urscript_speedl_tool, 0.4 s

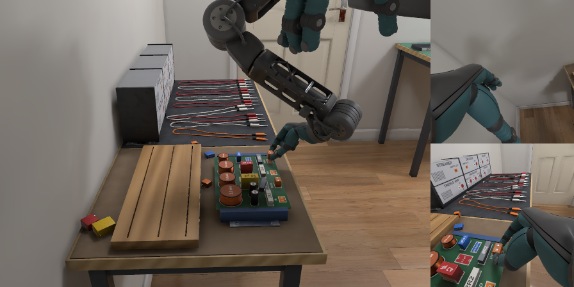R 154 461 844, -61 79 1, 0 -2 100, 7, tips 16 32 124, 16 62 125, 7 45 63, -11 43 56. L 118 55 339, 0 100 0, 90 0 43, 96, tips 15 12 123, 21 -106 124, 4 -106 125, -13 -107 122. Base. Camera 514, 0 45 89, 100 1 0

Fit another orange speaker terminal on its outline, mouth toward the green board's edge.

speedl(in_tool([-0.006, 0.000, 0.006, 0.00, -0.01, 0.00]), a=5) # right
rq_move(255) # right
set_thumb([0.000, 0.000, 0.000]) # right
set_index([0.000, 0.000, 0.000]) # right
set_middle([0.000, 0.000, 0.000]) # right
set_ring([0.000, 0.000, 0.000]) # right
speedl(in_tool([0.000, 0.000, 0.000, 0.00, 0.00, 0.00]), a=5) # left
rq_move(0) # left
set_thumb([0.000, 0.000, 0.000]) # left
set_index([0.000, 0.000, 0.000]) # left
set_middle([0.000, 0.000, 0.000]) # left
set_ring([0.000, 0.000, 0.000]) # left
set_base([0.000, 0.000, 0.000])
